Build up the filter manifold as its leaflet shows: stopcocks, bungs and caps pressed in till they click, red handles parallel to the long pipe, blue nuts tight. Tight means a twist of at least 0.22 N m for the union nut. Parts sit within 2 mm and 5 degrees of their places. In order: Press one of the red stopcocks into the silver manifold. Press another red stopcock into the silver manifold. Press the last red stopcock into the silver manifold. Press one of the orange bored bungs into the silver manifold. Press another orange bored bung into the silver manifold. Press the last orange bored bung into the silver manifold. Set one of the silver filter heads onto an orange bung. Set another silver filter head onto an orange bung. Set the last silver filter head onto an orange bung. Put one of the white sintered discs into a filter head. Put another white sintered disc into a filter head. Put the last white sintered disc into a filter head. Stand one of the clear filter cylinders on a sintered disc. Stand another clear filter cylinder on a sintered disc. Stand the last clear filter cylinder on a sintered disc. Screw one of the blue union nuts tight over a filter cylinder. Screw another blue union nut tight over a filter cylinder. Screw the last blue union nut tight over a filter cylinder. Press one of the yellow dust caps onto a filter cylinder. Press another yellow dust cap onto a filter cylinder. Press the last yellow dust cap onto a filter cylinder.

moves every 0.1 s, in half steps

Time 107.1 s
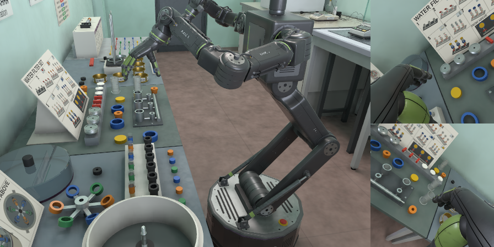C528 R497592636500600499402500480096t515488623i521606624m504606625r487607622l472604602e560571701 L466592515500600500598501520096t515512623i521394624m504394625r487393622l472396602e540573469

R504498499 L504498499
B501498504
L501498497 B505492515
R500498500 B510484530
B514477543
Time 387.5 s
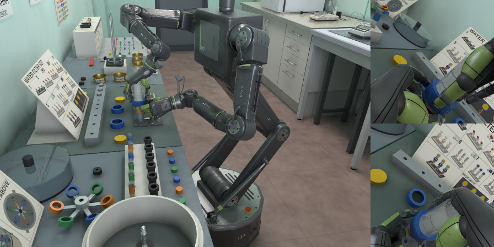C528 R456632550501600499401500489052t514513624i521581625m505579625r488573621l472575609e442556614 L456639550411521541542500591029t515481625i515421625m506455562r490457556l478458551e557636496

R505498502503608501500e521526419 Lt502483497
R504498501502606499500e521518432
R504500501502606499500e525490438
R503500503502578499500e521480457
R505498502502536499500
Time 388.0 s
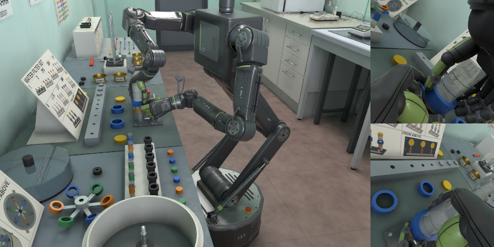C528 R456632550499600500431500573052t514513624i521581625m505579625r488573621l472575609e448558597 L456639550411521541542500591029t515482625i515421625m506455562r490457556l478458551e557637496

Rt507533492i498480497
hold
Rt506532493i498481497m500488498
Rt502516498i500491499m500494499
Rt499500500i501500500m500501500
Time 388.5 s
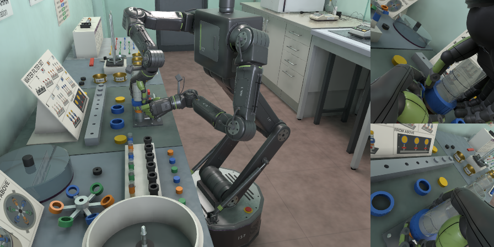C528 R457632550500600500434500575052t516513624i520581625m505579626r488573621l472575609e448558597 L456638550411521541542500591029t515482625i515421625m506455562r490457556l478458551e557637496

Rt499498500i501502500m500502500r500503500l500503500
Rt500496500i500504500m500504500r500505500l500505500
Rt500490500i500509500m500509500r500515500l500514500
Rt501492500m500507500l501510500
Rt500496500i500502500m499504500
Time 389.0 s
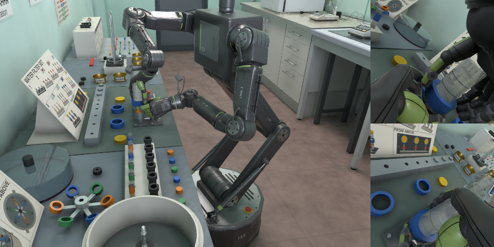C528 R457632550500600500435500576070t514504625i521590626m505588626r488586622l472588610e448558597 L456638550411521541542500591029t515482625i515421625m506455562r490457556l478458551e557637496

Rt500501500l500502499
Rt500502500e497510503 Lt501482497
Rl500502500e494526506
Rl501500500e492536509
R501500502
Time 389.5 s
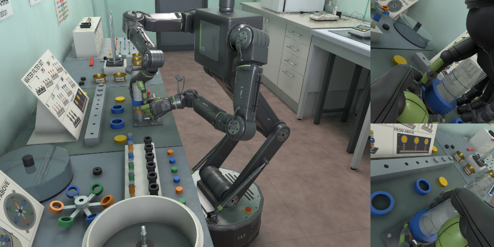C528 R457632550500600500435500576068t515505624i521588626m504588626r488588621l473590609e447562598 L456638550411521541542500591029t515482625i515422625m506455562r490457556l478458551e557636496

Rl500501500
R501498502500478500500l499501500
R501498502500436500500
R499498503500408500500
R499496503500400500500
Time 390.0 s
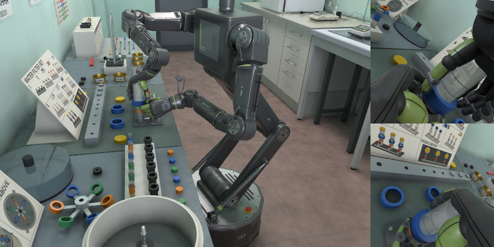C528 R456632550500600500410500543068t515505624i521588626m504588626r488588621l472590609e445560603 L456639550411521541542500591029t515482625i515422625m506455562r490457556l478458551e557636496

R499496503500398500500
R500498500500400500500e484468575
R500498500500402500500
R500496500500400500500e491478592
R500496500500400500500
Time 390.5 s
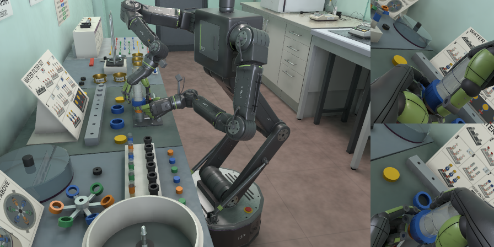C528 R456632550500600501414500449068t515505624i521588626m504588626r488588621l472590609e442552624 L456639550411521541542500591029t515482625i515422625m506455562r490457556l478458551e557636496

R500498500500400500500e502478586
R500498500499402498500
R502498499499408498500e514454533
R501498497499422498500
R499496496497450499500
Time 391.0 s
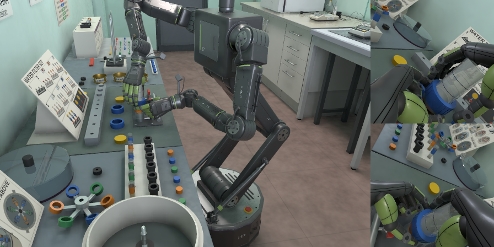C528 R456632551500600501485501401068t515505624i521588626m504588626r488588621l472590609e444541636 L456638550411521541542500591029t514482625i515422625m506455562r490457556l478458551e557637496

R497494497498476501500
R502496499500486500500
R502498499500488500500
R501498502500488500500
R503498503502486499500e515470470
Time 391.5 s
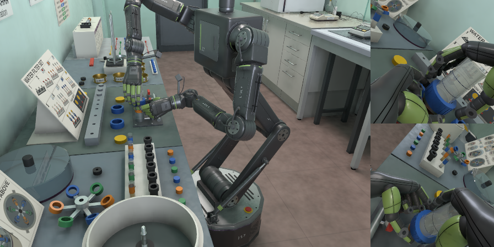C528 R456632550500600500503500400068t515505624i521588626m504588626r488588621l472590609e448532630 L456638550411521541542500591029t514482625i515422625m506455562r490457556l478458551e557637496

R502498499500488500500e509482478
R501498496498488501500e497506499
R501498497500486500500
R503498501500486500500
R501498504500488500500t500501500
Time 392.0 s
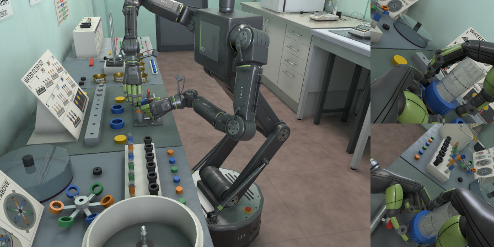C528 R456632550500600500515500401068t515505624i521588626m504588626r488588621l472590609e446537633 L456639550411521541542500591029t514482625i515422625m506455562r490457556l478458551e557637496

R503498501500486500500
R502498499500486500500
R500500500500488500500
R503500501501480502500
R503498501500456500500
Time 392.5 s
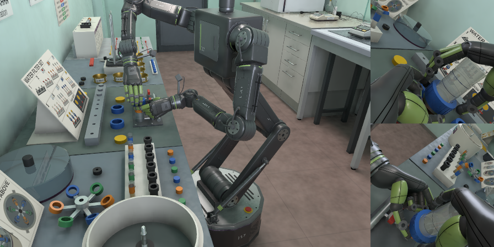C528 R456632550500600500527500404068t515506624i521588626m504588626r488588621l472590609e443547638 L456638550411521541542500591029t514482625i515422625m506455562r490457556l478458551e557637496

R503498501500436500500e485578501
R503500501500424500500
R504498499500410500500
R504498499502402499500e496536427
R506498498503400501500
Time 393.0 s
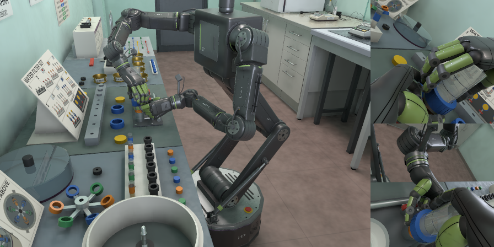C528 R456632550501600500588499452068t515506624i521588626m504588626r488588621l472590609e440564630 L456639550411521541542500591029t514482625i515422625m506455562r490457556l478458551e557637496

R506498498501398502500e508512406
R504498501501398502500
R503498501503398501500e519504409
R503500501503398501500
R503498501501400504500e525492424
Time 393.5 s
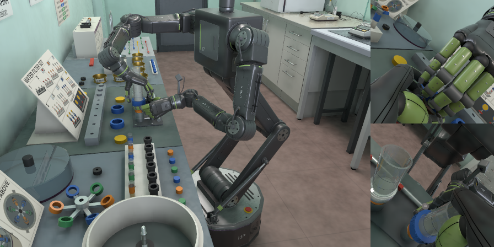C528 R456631550501600500593499536068t515506624i521588626m504588626r488588621l472590609e444566606 L456638550411521541542500591029t514482625i515422625m506455562r490457556l478458551e557636496

R503498501501398504500e526482434
R501498502501418504500
R501498502501458504500
hold
hold
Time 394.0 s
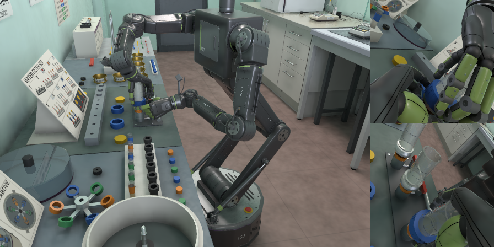C528 R457632550501600500550500586068t515506624i521588626m504588626r488588621l472590609e448564597 L456638550411521541542500591029t514482625i515422625m506455562r490457556l478458551e557637496

hold
Rt500505500i500496500m500495500r500495500l500495500
hold
Ri500496500m500495500r500495500l500495500
Rt500504500i500495500m500495500r500495500l500495500
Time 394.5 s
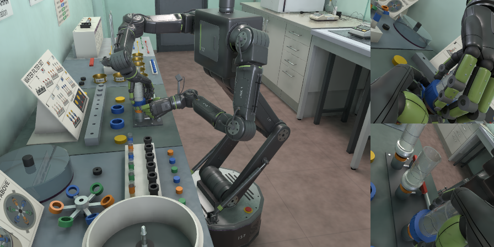C528 R457632550500600500550500586058t515510624i521584626m504583626r488583621l472584609e448564597 L456638550411521541542500591029t514482625i515422625m506455562r490457556l478458551e557637496

Rt500504500m500495500r500495500l500495500
Rt500499500i500495500m500494500r500495500l500495500
Ri500501500m500498500r500495500l500495500
Rt501517498i500492499m500496499l500498500
Rt503538491i499482497m500491497
Rt505552481i499472494m500486496
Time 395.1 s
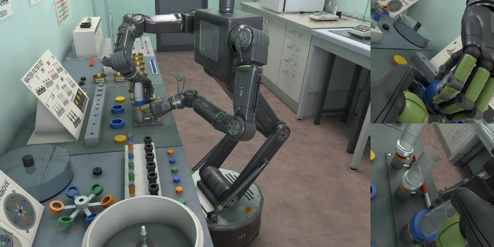C528 R457632550500600500550500586051t515514624i521581625m504579625r488576621l472577609e448564597 L456638550411521541542500591029t514482625i515422625m506455562r490457556l478458551e557637496

Rm501485496
Rt505550480i499469492m501482495r500497500l500497500
Rt505549481m501481495
hold
Lt503481496
hold
R503498501500518500500
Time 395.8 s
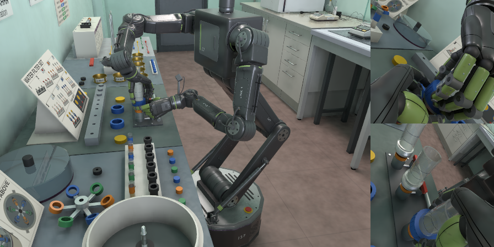C528 R457632550499600500552500585050t514515624i521581625m503579626r488573621l472575609e448564597 L456638550411521541542500591029t514482625i515422625m506455562r490457556l478458551e557637496

R501498502500558500500e489508523
R501500502499588498500
R501500502497598499500e477508561 L501498502500500500500e500500500
R501500502498600501500t509550480 Le497502499
R501498502500598500500
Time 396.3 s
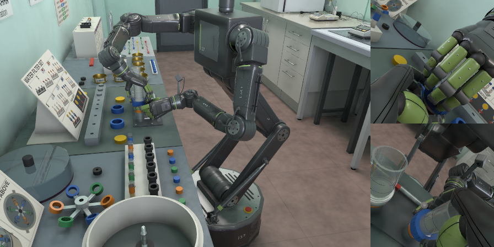C528 R456632550499600501598501519050t512515624i521581625m504580626r488573621l472575609e443565610 L456639550412521542542500591029t514482624i515422625m506455562r490457556l478458551e557636496

R501498502499598498500e484496588
R501498502497598499500
R501498502498600501500
R500498500498598501500e499474578
R500498500497596499500
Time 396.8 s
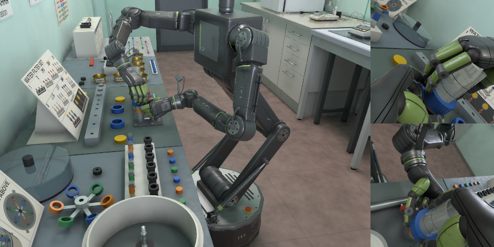C528 R456632550500600501574501432050t513515624i521581625m504580626r488573621l472575609e440562633 L456639550412521542543500591028t514481624i515421625m506455562r490457556l478458551e557637495

R500498500497590499500e508450548
R500498500498580501500
R502498499498556501500 Lt505482497
R503498497497530499500t509550480
R501498497500518500500
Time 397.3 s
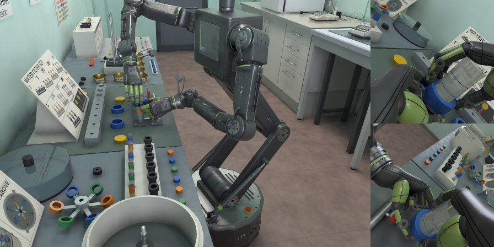C528 R456632550500600500529500404050t513515624i521581625m504579626r488573621l472575609e443548639 L456639550412521542543500590028t515481624i515421625m506455562r490457556l478458551e557636496

R501498497500516500500e507466485
R503498497500516500500
R504498499500516500500
R501498497498516501500
R501498497498516501500
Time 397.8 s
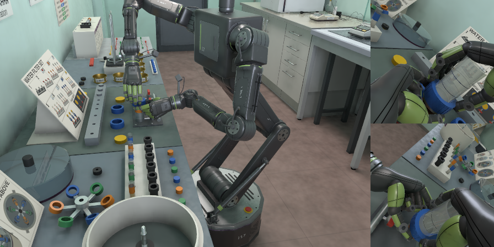C528 R456632550500600500515500401050t514515624i521581625m504579626r488573621l472575609e445539635 L456639550412521542543500590028t515481624i515421625m506455562r490457556l478458551e557636495

R499498496499518503500e523446456
R501498496501518502500e524450454
R505498496499516498500t510550480e510480480
R505498496499514498500e485530524
R502500499500526500500
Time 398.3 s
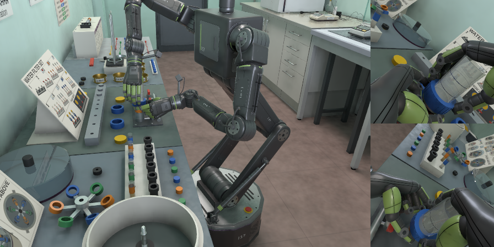C528 R456632550501600501500501400050t515515624i521581625m504579626r488573621l472575609e448532630 L456639550412521542543500590028t514481624i515421625m506455562r490457556l478458551e557636495

R499502503500552500500
R496500501498570501500
R498500501499584503500e482564498
R500500500499594503500
R501498497499570503500
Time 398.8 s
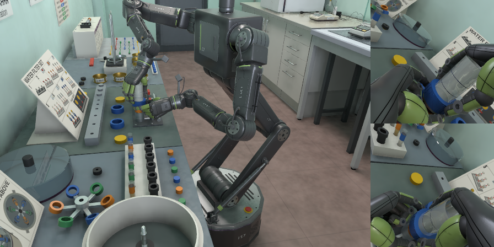C528 R456632551501600500435500424050t518515624i521581625m504578626r488573621l472575609e442551635 L456639550412521541542500591028t514481624i515421625m506455562r490457556l478458551e557637495

Rt505550480m501483495
R499500498500508500500
R498500501
R498500501501502502500t505547484i499472494m501484496 Lt503485497i501517497
Rt502522496i500487499m500493499 Lt501493499i500508499
